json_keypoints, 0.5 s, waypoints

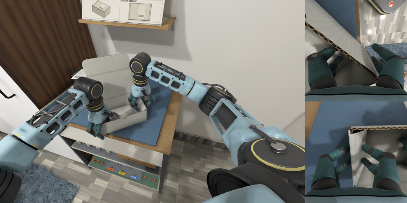R 525 -238 61, 2 6 -100, 17 98 7, 24, tips 18 -20 129, 19 20 129, -19 20 130, -19 -18 129. L 518 -51 28, -1 1 -100, -57 82 1, 70, tips 18 43 129, 19 -43 129, -19 -44 130, -19 43 129. Base. Head -33 43. Camera 120 -46 507, 61 -40 -68, -54 -84 0
{"right": {"points": [523.0, -245.9, 181.2, 521.3, -259.7, 60.0, 528.8, -216.9, 62.8], "thumb": [18.4, -19.5, 129.1], "index": [18.6, 20.2, 129.3], "middle": [-18.6, 20.0, 129.5], "ring": [-18.6, -18.3, 129.3]}, "left": {"points": [518.5, -52.5, 147.9, 492.0, -14.2, 28.4, 543.6, -88.2, 27.3], "thumb": [18.3, 43.1, 128.9], "index": [18.6, -43.3, 129.5], "middle": [-18.6, -43.8, 129.5], "ring": [-18.6, 43.0, 129.2]}, "base": [0.0, 0.0, 0.000], "head": [-0.575, 0.752]}

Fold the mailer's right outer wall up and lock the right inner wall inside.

{"right": {"points": [524.0, -256.3, 182.7, 524.5, -253.6, 62.4, 527.9, -234.0, 64.5], "thumb": [18.4, -8.9, 126.8], "index": [18.6, 4.1, 125.1], "middle": [-18.6, 1.2, 123.5], "ring": [-18.6, -0.5, 124.1]}, "left": {"points": [520.2, -52.8, 139.8, 495.6, -17.5, 21.6, 538.8, -79.3, 18.2], "thumb": [18.3, 43.4, 129.1], "index": [18.6, -38.3, 130.4], "middle": [-18.6, -45.9, 129.7], "ring": [-18.6, 42.0, 128.8]}, "base": [-0.1, -0.1, -0.001]}
